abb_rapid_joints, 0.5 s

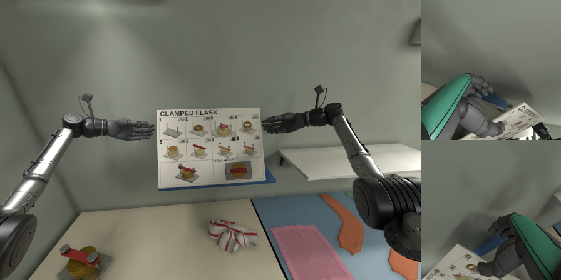R joints 71 31 -8 38 78 -77 49, 683 -319 1350, 18 98 -10, 84 -20 -50, 65, tips 15 7 124, 21 86 126, 4 86 125, -13 87 122, -28 89 109. L joints 67 23 -16 46 88 -73 55, 682 176 1348, 0 -100 0, -86 0 51, 64, tips 15 -7 124, 21 -86 125, 4 -87 125, -12 -87 121, -27 -88 110. Torso joints 450. Base. Head -6 25. Camera 92 -10 1543, 90 -10 -42, -11 -99 0
T_ROB_R: MoveAbsJ [71.3,30.8,-7.7,37.8,78.3,-77.3,49.5], vmax, fine, tool0;
T_ROB_R: g_MoveTo 64.6;
T_ROB_R: Set_thumb [14.9,6.7,124.2];
T_ROB_R: Set_index [20.9,86.3,125.5];
T_ROB_R: Set_middle [3.8,86.3,125.4];
T_ROB_R: Set_ring [-12.8,86.9,121.7];
T_ROB_R: Set_little [-27.7,88.7,109.4];
T_ROB_L: MoveAbsJ [66.9,23.0,-15.6,46.2,87.6,-72.5,55.0], vmax, fine, tool0;
T_ROB_L: g_MoveTo 64.1;
T_ROB_L: Set_thumb [14.8,-7.3,124.3];
T_ROB_L: Set_index [21.1,-86.4,125.2];
T_ROB_L: Set_middle [4.0,-86.6,125.1];
T_ROB_L: Set_ring [-12.2,-86.9,121.3];
T_ROB_L: Set_little [-27.3,-88.1,109.5];
Set_torso [450.2];
Set_base [0.0,0.0,0.0];
Set_head [-6.1,24.5];

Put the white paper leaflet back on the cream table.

T_ROB_R: MoveAbsJ [66.0,29.9,-7.5,47.8,77.5,-75.7,55.7], vmax, fine, tool0;
T_ROB_R: g_MoveTo 50.8;
T_ROB_R: Set_thumb [14.9,13.7,124.2];
T_ROB_R: Set_index [20.9,77.2,125.5];
T_ROB_R: Set_middle [3.8,79.9,125.5];
T_ROB_R: Set_ring [-12.7,80.1,121.7];
T_ROB_R: Set_little [-27.6,81.0,109.4];
T_ROB_L: MoveAbsJ [64.6,21.6,-16.4,51.6,85.9,-70.1,59.0], vmax, fine, tool0;
T_ROB_L: g_MoveTo 53.0;
T_ROB_L: Set_thumb [14.8,-13.5,124.3];
T_ROB_L: Set_index [21.1,-80.4,125.2];
T_ROB_L: Set_middle [4.0,-79.8,125.1];
T_ROB_L: Set_ring [-12.1,-80.4,121.3];
T_ROB_L: Set_little [-27.2,-78.9,109.6];
Set_base [-0.1,-0.1,0.0];
